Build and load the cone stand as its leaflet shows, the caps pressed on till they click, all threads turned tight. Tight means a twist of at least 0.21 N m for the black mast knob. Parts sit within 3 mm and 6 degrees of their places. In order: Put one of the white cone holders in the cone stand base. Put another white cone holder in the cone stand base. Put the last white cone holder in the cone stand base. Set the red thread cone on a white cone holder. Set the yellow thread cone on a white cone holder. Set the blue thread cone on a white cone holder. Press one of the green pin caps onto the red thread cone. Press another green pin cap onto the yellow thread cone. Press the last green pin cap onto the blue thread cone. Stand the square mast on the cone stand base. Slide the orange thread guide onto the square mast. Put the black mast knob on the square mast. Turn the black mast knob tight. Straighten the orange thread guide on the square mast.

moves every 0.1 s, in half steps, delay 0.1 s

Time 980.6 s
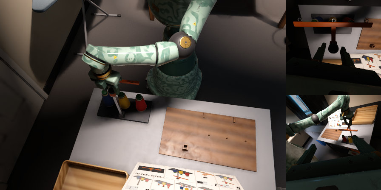C560 R433627456545540420411524462110e413644560 L447690365500600499595500470044e517645379

L500500500499390502500
L500500500500414500500
L502498501500456500500
L502498501
hold
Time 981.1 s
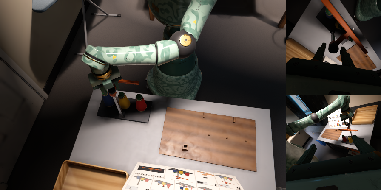C560 R433627456545540420411524462110e413644560 L447690364501600500593499538044e518642377

hold
L500500500500502500474
hold
hold
hold
L502498501500524500500
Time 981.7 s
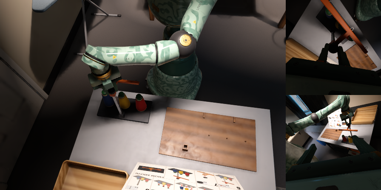C560 R433627456545540420411524462110e413644560 L447690364501600500593499537027e518642377

L502498501502564501500
L501498503502596501500e499516506
L501498503503608499500
L499500502503610499500
L499500502503610499500
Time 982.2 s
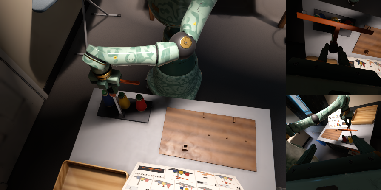C560 R433627456545540420411524462110e413644560 L447690364500600500595500470027e518645378

L501500503503608499500
L501500503503608499500
L501500503503610499500
L501500503503610499500
L499500502504610500500
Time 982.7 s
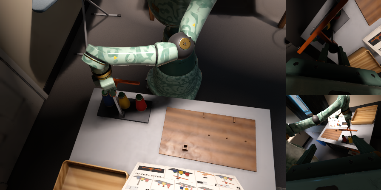C560 R433627456545540420411524462110e413644560 L447690364501600499527499404027e517647380

L499500502504610500500e496514509
L500500504504608500500
L500500504504608500500
L500500504505610498500
L501500503505610498500
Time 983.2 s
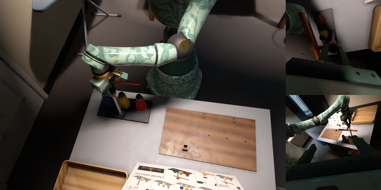C560 R433627456545540420411524462110e413644560 L447690364500600499435499424027e516649381

L501500503505608498500
L503500503503608497500
L503500503503610497500e493510510
L501500503503610497500
L501500503503608497500
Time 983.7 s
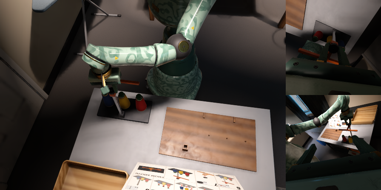C560 R433627456545540420411524462110e413644560 L447690364500600499401500511027e515651383

L501500503503610497500
L502500501503610499500
L502500501504608500500
L501500503504610500500
L501500503503610499500e493510510
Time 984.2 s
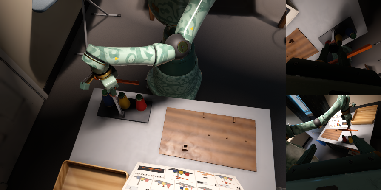C560 R433627456545540420411524462110e413644560 L447690364500600499454501589027e514653384

L501500503503610499500
L501500503504608500500
L501500503504586500500
L500500504504544500500
L500500504504512500517
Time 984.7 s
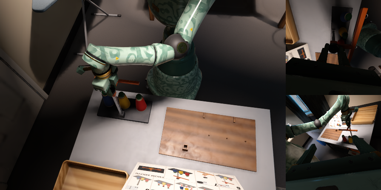C560 R433627456545540420411524462110e413644560 L447690364500600498538502592027e514655386

hold
hold
L501498498
L501498498500476500500
L500498500500434500500
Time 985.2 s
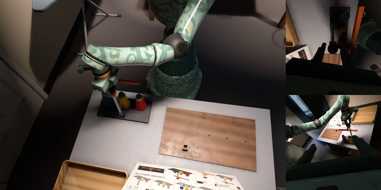C560 R433627456545540420411524462110e413644560 L447691364500600500538500592044e513655386

L502500501498404499500
L502500501497392501500
L500498500497390501500e502498496
L500498500499390502500
L500498500499392502500
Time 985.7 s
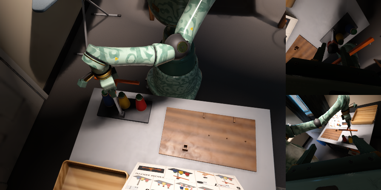C560 R433627456545540420411524462110e413644560 L447691364500600500454500589044e514653385

L502498501499392502500
L502498501498390499500
L502500501498390499500
L500500500499392502500e501496498
L500498500499392502500
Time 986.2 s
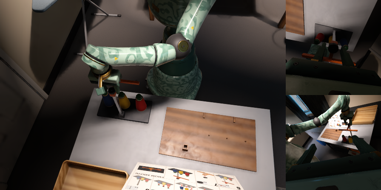C560 R433627456545540420411524462110e413644560 L447691365501600500401501511044e515651383

L502498501499390502500
L502500501498390499500
L500498500498390499500
L500498500499392502500
L503498499499392502500
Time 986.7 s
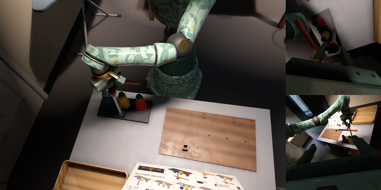C560 R433627456545540420411524462110e413644560 L447691365501600500436500423044e516649382

L502498501499392502500e502496496
L502500501500390500500
L500500500500390500500
L501498498497390501500
L502498501497392501500
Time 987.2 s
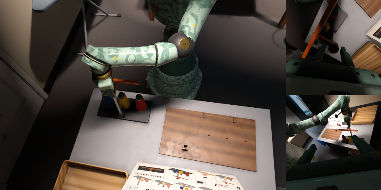C560 R433627456545540420411524462110e413644560 L447691364500600500528500404044e516647380

L501498503499392502500
L500498500499390502500
L501500498500390500500e501496498
L503500499500392500500
L502498501499392502500
